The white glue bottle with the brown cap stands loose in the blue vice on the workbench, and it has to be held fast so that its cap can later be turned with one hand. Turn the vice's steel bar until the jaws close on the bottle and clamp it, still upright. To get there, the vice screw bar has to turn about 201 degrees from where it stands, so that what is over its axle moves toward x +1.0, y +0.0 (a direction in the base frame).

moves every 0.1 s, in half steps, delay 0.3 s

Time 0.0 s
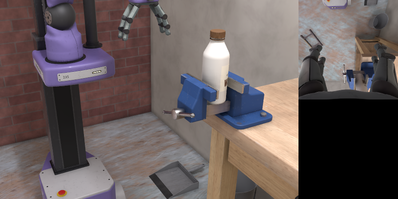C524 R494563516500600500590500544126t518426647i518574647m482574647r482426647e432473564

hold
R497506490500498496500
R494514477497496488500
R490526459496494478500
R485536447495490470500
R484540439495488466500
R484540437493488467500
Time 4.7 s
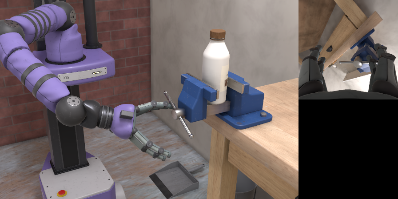C524 R509611449595529516507435576126t518426647i518574647m482564650r482426647e395560492

R522470454500504502500m500504498
R521484450501506506500m500501499
R519496448499508508500m500498501
R517508452497512508500m500493504
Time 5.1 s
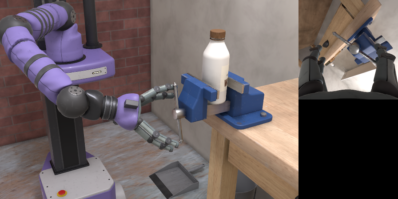C524 R513601442595528517505436576126t518426647i518574647m482583642r482426647e401556492

R514514458495514511500m500490506
R505514467495514513500m500488507
R503514470495514513500m500487506
R505520467493516513500i500495502m500488505
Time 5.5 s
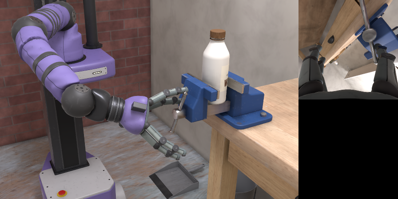C524 R517601431594533510514438577126t518426647i518575646m482586640r482426647e412557491

R507526469493516513500i500491504m500489504
R506538477495514513500i500487506m500491503
R502548484495512513500i500484507m500498501
R497554492495510511500i500481508m500503499
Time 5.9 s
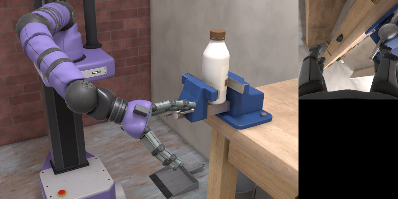C524 R518604425591541499527443578126t518426647i518584642m482575646r482426647e415555492

R494556503495508509500i500478509m500504499
R489552511i500478509m500503499
R488542517496502504500i500482506m500502499
R488532519496502502500
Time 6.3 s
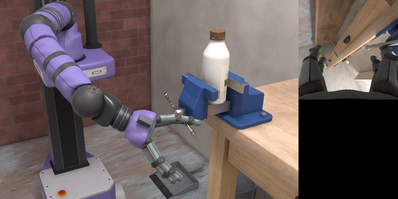C524 R518612422588547491537446576126t518426647i518582643m482571648r482426647e418556491

R488524521i500495501
R490522521i500498501
R494518521i500502500
R498512520i500506498
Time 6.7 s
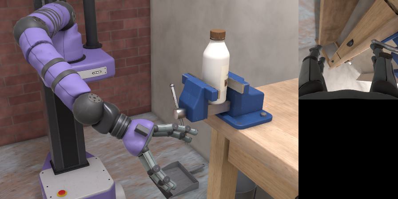C524 R516620424587549488540448576121t518426647i518563650m482574647r482426647e413557491

R501506510i500510497
R498502504i500512496
R498500504i500514496
R500500502i500516495
